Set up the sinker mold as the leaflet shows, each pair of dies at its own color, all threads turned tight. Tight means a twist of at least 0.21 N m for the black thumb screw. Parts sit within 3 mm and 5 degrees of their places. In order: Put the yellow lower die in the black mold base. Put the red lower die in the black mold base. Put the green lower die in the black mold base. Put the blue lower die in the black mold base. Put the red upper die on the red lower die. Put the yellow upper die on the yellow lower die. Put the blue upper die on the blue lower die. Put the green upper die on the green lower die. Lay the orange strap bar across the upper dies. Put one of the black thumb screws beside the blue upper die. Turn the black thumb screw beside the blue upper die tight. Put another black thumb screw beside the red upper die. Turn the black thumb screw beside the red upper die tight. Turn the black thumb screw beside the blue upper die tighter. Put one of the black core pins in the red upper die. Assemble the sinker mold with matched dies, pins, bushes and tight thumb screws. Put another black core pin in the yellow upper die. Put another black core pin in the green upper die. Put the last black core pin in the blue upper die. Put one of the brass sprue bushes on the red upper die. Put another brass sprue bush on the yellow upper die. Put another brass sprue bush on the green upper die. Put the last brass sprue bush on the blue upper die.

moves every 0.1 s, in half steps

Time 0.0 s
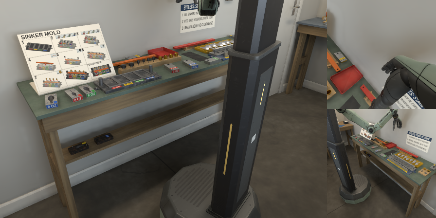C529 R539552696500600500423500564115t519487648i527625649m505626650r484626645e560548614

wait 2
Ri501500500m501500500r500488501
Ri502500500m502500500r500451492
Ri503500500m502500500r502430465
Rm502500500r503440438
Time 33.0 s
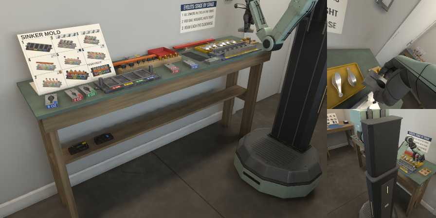C529 R652606740501600501540498592044t519524649i531587650m508587650r487552567e670609653

B565500500
B565500500
B566500500
B566500501
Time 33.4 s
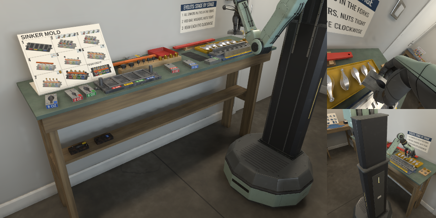C529 R629606722501600501540498592044t519524649i531587650m508587650r487552567e646609636

B566500501
B566500500
B565500500
B564500500
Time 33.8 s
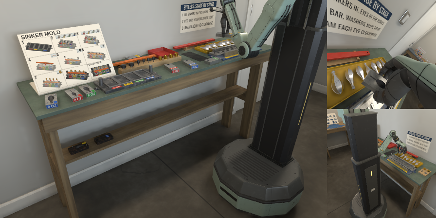C529 R605606705501600501540498592044t519524649i531587650m508587650r487552567e622609619

B564500500
B562500500
B561500500
B559500500
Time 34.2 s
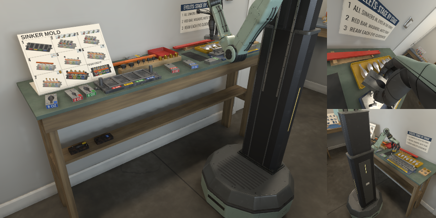C529 R582606688501600501540498592044t519524649i531587650m508587650r487552567e600609602

B557500500
B555500500
B554500500
B551500501
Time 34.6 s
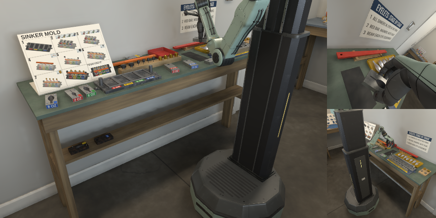C529 R564606675501600501540498592044t519524649i531587650m508587650r487552567e579609587

B548500501
B545500500
B542500500
B539500500
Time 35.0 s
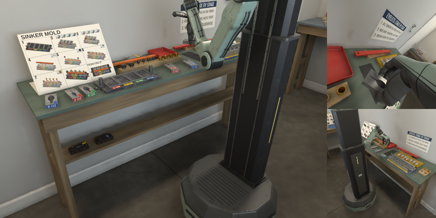C529 R547606663501600501540498592044t519524649i531587650m508587650r487552567e563609575

B536500500
B533500500
B529500500
B525500500
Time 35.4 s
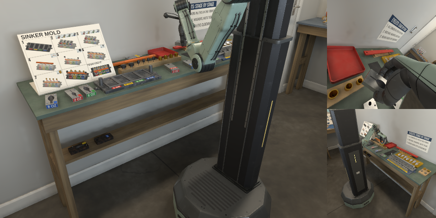C529 R533606652501600501540498592044t519524649i531587650m508587650r487552567e551609566

B522500500
B518500500
B514500500
B510500500
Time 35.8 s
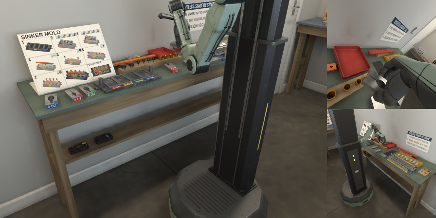C529 R527606648501600501540498592044t519524649i531587650m508587650r487552567e544609561

B506500500
hold
B500500494
B500500485
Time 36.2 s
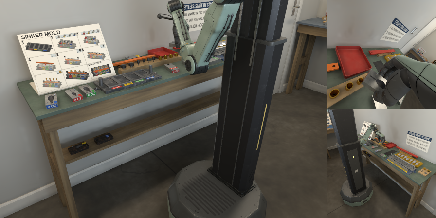C529 R526606647501600501540498592044t519524649i531587650m508587650r487552567e543609561

B500500474
R502498499 B500500464
B500500455
R503498501 B500500448
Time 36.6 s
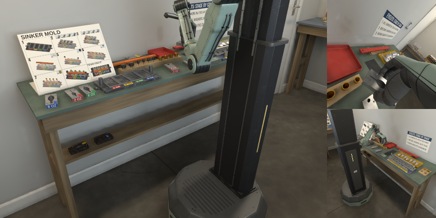C529 R538606652501600501550498587044t519524649i531587650m508587650r487552567e547609564

B500500443
Rt505536490i497481495m500482495 B500500440
B500500439
R502498499500502500500 B500500440
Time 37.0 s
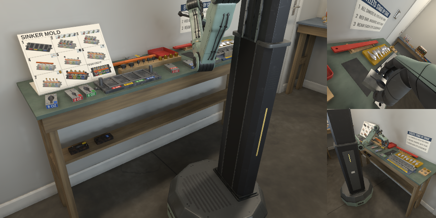C529 R562606658501600501565498576044t520524649i530587650m508586650r487552567e554609570

B500500443
B500500447
R497498499 B500500454
B500500462
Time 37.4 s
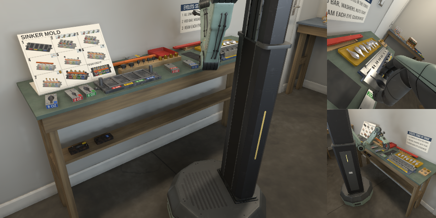C529 R584606659501600501577499564044t521524649i530587650m508586650r487552567e561609574

B500500471
Rt502536489i499481495m500483494 B500500481
B500500491
R497498499
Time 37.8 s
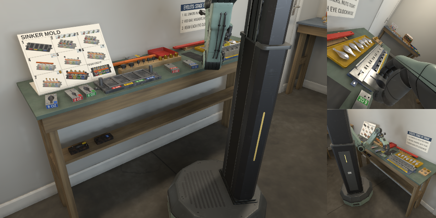C529 R592606658501600501581499559044t521524649i531587650m508586650r487552567e564609575

hold
hold
hold
R480508505
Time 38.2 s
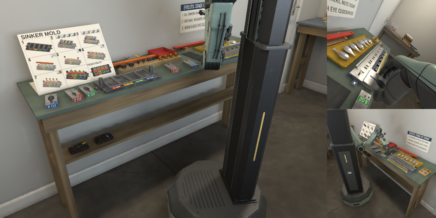C529 R592606658502600501581498559044t520524649i531586650m509586650r487552567e564609575

R456520513
R437528520
R425534523
R421538524
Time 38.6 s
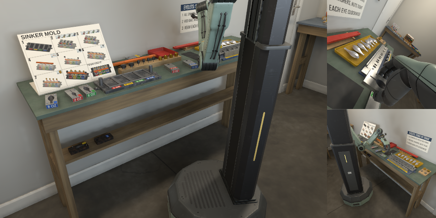C529 R579613662502600500581498559044t520524649i531586650m509586650r487552567e558610574

R421538524
R421536524503498501500
R422534522
R434530519
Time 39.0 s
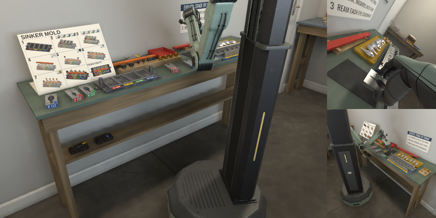C529 R561622668502600501581498559044t520524649i531586650m509586650r487552567e551610573

R450522516
R466514511
R478508505
R490502502
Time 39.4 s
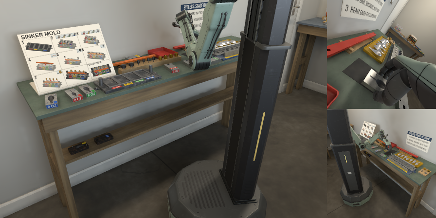C529 R552626670502600501581498559044t520524649i531586650m509586650r487552567e548609574

hold
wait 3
R499498498
hold
R501498497
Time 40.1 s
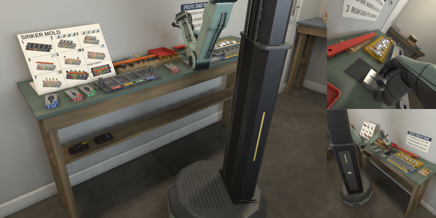C529 R552626671501600501580498559044t520524649i531586650m509586650r487552567e548609574

hold
hold
hold
R501512502497500499500
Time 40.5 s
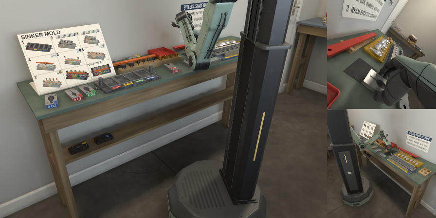C529 R552626670501600501580498559044t520524649i531586650m509586650r487552567e548609574

R501526502
R500528500497500499500
R500522500
R500516500
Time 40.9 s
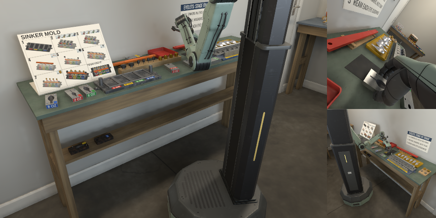C529 R552632671502600499580499559044t520524649i531586650m509586650r487552567e548609573

R502510499
hold
R499502498
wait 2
R500502500t502527493i498486497m499487496
Rt500509499i499495499m500495499
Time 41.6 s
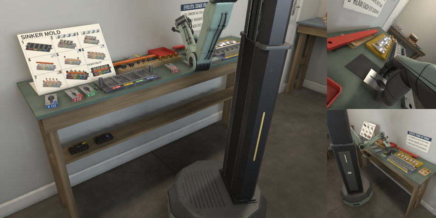C529 R552633670502600499580499559044t520524649i531586650m509586650r487552567e548610572

Rt500499500i500501500m500501500
hold
Ri500501500m500501500
R500496500t500500499i500501500m500501500
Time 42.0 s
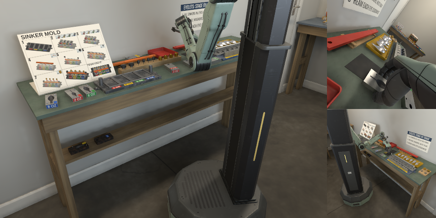C529 R552633671502600499580499559048t520521649i531588650m509588651r487552567e548610572

R500476500t500498500i500503500m500503500
R500456500500496500500t500495500i500507500m500507500r500498503
R500448500500476500500t500492500i500509500m500509499r500497507
R500454500500456500500t500492500i500510500m499509499r500497508
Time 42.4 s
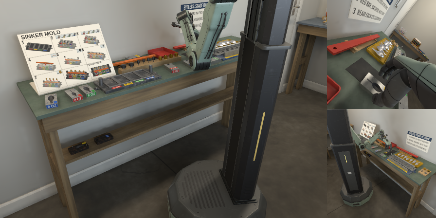C529 R552625671502600500575499566059t520517649i531595650m509595650r487550571e548609574

R501468497500448500500t500491500i500510500m499509499r500498508
R499480498501444502500t500491500i500511500m500510500
R500488500499444503500t500490500i500511500m500511500r500500503
R500492500499446503500t500489500i500511500m500511500r500500502
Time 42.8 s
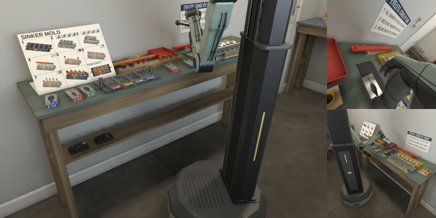C529 R552620670502600500537499593086t520504649i531610650m508609650r487548579e553611571

R500494500501446502500t500489500i500511500m500511500
R499498498501444502500t500489500i499511500m500511500
R499500498501444502500t500490499i499509499m500511500
R500500500501446502500t500492499i500505499m500508500
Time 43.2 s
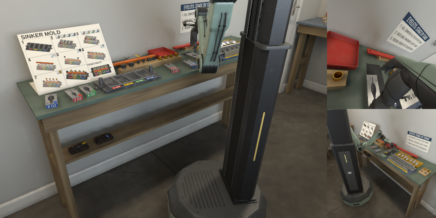C529 R552619670501600501494499600114t520490648i530623650m508623650r487548580e558612570

R500500500501446502500
R500502500499444503500
R500504500498444501500
R500506500500448500500
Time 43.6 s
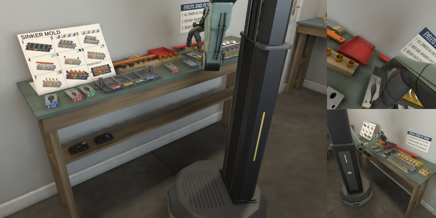C529 R552620670500600501453499588115t520487647i531624650m508625650r487548580e563610573

R500512500501464502500
R500514500499482503500
hold
R500504500
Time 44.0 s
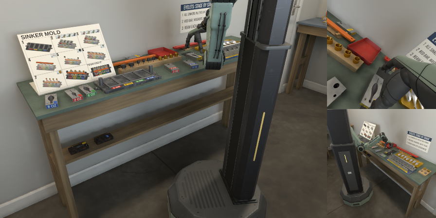C529 R552622671499600501442498581115t520487647i531624650m508625650r487548580e565609575

R500502500500500500500
hold
hold
R501520497
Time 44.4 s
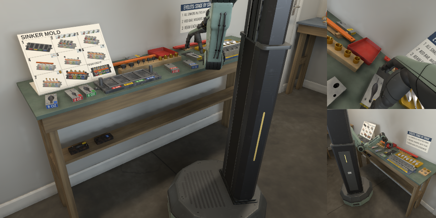C529 R552622671499600501442498581115t520487647i531624649m508625650r487548580e565609575

R503538497500498500500
R503542497
R502536499
R500526500
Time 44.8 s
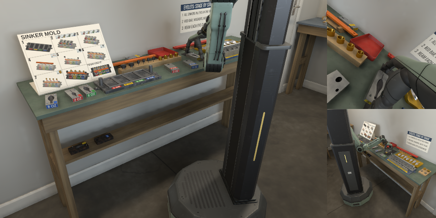C529 R552631670499600501441499581115t520487647i531624649m508625650r487548580e565611571

R500514500
R500506500
hold
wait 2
Rt500508502i500497501m500497500
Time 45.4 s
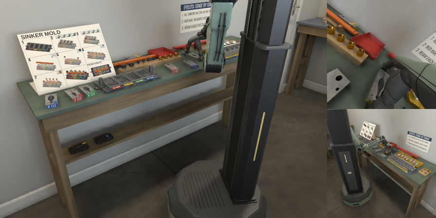C529 R552632670499600501441498581115t520487647i531624650m508625650r487548580e565611570

Rt500512502i500493501m500493500
Rt500514501i500490500m500490500
Ri500499500m500489500
Rt500500501m499500500
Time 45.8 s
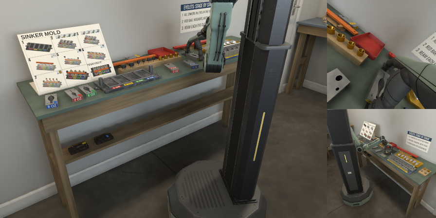C529 R552633670499600501441498581105t520495648i531620650m508618650r487548580e565611570

Rt500514503i499495502m500495501r500500498
Rt501529502i499486502m500488500r500500496
Rt501540500i499481503m500481500
Ri499481503r500500496
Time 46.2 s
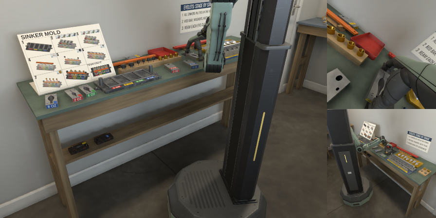C529 R552633670499600501441498581102t520498650i531620650m508619650r487548576e565611570

Rm500481500r500500497
Rt501536500r500500497
Rr500501497
hold
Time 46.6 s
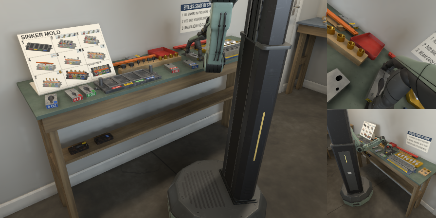C529 R552633670499600501441498581102t520498650i531620650m508619650r487548573e565611570

R499486498r500501497
R497462497
R482442490500504500500r500501497
R460432474500512500500
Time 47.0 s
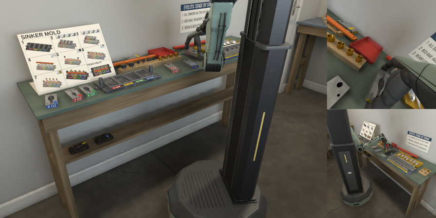C529 R549624668499600501443498582102t520498650i531620650m508619650r487550569e565611572

R437434458499518498500
R422446449499520498500r499502499
R416456446500522500500
R415458444498522501500
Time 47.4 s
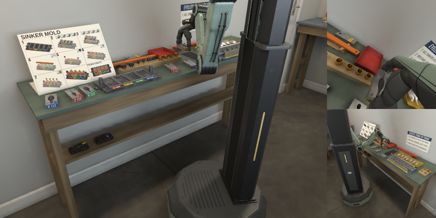C529 R532612657500600502457498590102t520498650i531620650m508619650r486552567e557613568

R416456446498522501500
R416456446500522500500
R423466451500520500500
R439480462498516501500
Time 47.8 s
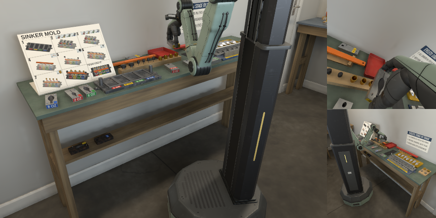C529 R515604646500600502473498596102t520498650i531620650m508619650r486552567e547613565

R461496476498510501500
R484510490
R497512497
R500506500
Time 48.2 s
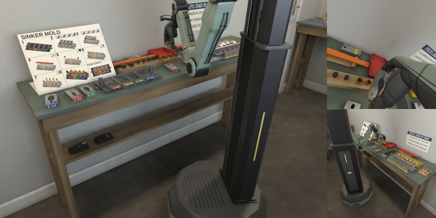C529 R511606644500600501476499597102t520498650i531620650m508619650r486552567e545614562

hold
hold
hold
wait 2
B500500505
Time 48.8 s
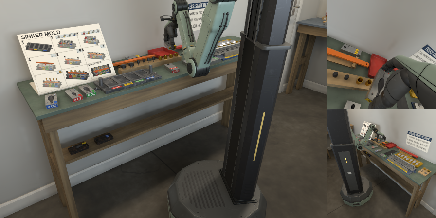C529 R511606644500600501476499597102t520498650i531620650m508619650r486552567e545614562

B500500515
B500500527
R498496496 B500500537
B500500545
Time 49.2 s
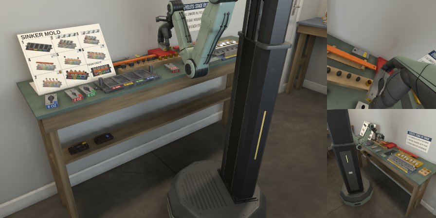C529 R501606637500600501467499594102t520498650i531620650m508619650r486552567e542614560

R499498498 B500500552
B500500557
R499498498 B500500560
B500500561
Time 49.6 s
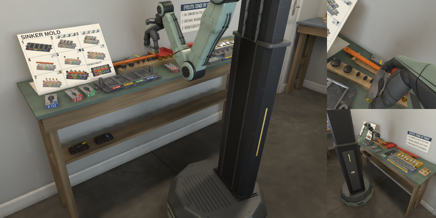C529 R482606621499600501450499587102t520498650i531620650m508619650r486552567e537614553

B500500560
B500500557
B500500552
B500500545
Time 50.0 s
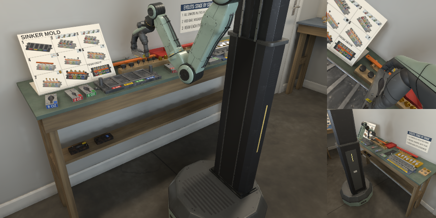C529 R469606604499600501438499578102t520498650i531620650m508619650r486552567e534614545

R501498502 B500500536
B500500526
B500500516
R503498501 B501500506
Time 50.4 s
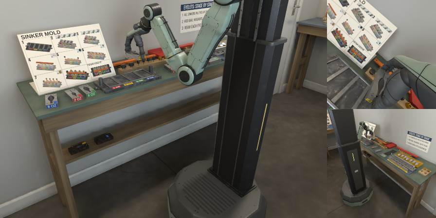C529 R463606595499600501431499573102t520498650i531620650m508619650r486552567e532614541

B510500501
B523500499
R494500496500502500500 B533500500
B535500500
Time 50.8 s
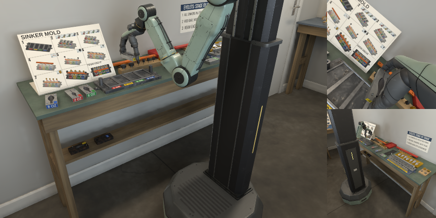C529 R454606588499600501432499573102t520498650i531620650m508619650r486552567e525614536

B527500500
B513500500
hold
hold
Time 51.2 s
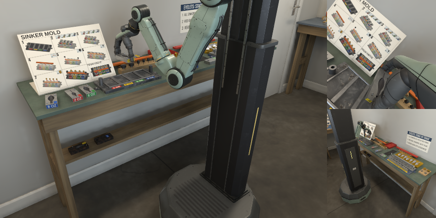C529 R450606586499600501432499573102t520498650i531620650m508619650r486552567e519614531

hold
hold
hold
hold
